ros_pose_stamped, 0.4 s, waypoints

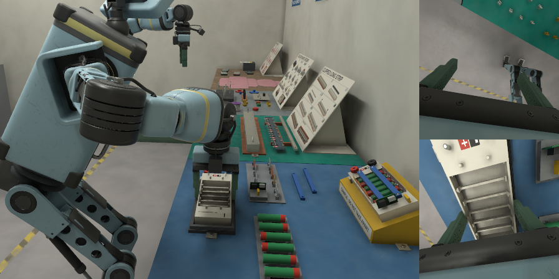R 371 -356 835, 0 3 -100, 97 -23 0, 82. L 364 447 1071, 0 0 -100, 0 -100 0, 110. Base. Camera 220 -1155 1257, 16 93 -32, 99 -16 2
right_pose: {position: {x: 0.3712, y: -0.3556, z: 0.8352}, orientation: {x: -0.783, y: -0.622, z: -0.011, w: 0.011}}
right_gripper: {position: 0.0825}
left_pose: {position: {x: 0.3642, y: 0.4465, z: 1.0713}, orientation: {x: -1.000, y: 0.000, z: 0.000, w: 0.000}}
left_gripper: {position: 0.1100}
base: {forward: 0.0000, left: 0.0000, turn_left: 0.000}

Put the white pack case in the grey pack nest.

right_pose: {position: {x: 0.3750, y: -0.3541, z: 0.8329}, orientation: {x: -0.782, y: -0.623, z: -0.008, w: 0.014}}
right_gripper: {position: 0.0790}
left_pose: {position: {x: 0.3649, y: 0.4462, z: 1.0711}, orientation: {x: -1.000, y: 0.000, z: 0.001, w: 0.000}}
base: {forward: 0.0000, left: -0.0001, turn_left: 0.000}
